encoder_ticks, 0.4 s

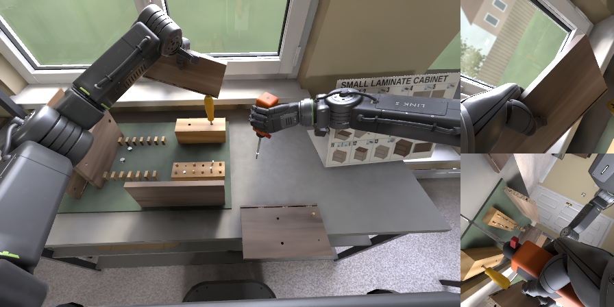R joints 99 57 -115 109 -7 24 5, 532 -89 986, 76 56 -33, -62 78 -9, 25, tips 13 11 105, 17 55 106, 4 43 100, -11 41 96, -23 48 90. L joints 78 21 -60 71 34 -70 22, 726 128 1032, 29 22 -93, -93 28 -22, 9, tips 14 -30 104, 18 -52 106, 2 -52 105, -10 -53 102, -25 -54 92. Torso joints 680. Base. Head -2 52. Camera 131 -3 1343, 61 -2 -79, -4 -100 0
3172,2701,745,3285,1970,2317,2107,25,13,11,105,17,55,106,4,43,100,-11,41,96,-23,48,90,2932,2291,1368,2860,2434,1247,2304,9,14,-30,104,18,-52,106,2,-52,105,-10,-53,102,-25,-54,92,680,0,0,2048,2025,2639

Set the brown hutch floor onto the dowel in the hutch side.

3184,2830,735,3213,1938,2509,2087,10,10,34,103,17,40,102,4,32,93,-8,33,91,-21,41,87,2964,2313,1316,2985,2383,1275,2240,0,21,-76,68,16,-22,89,4,-36,98,-10,-54,102,-24,-54,92,681,0,0,2048,2024,2639
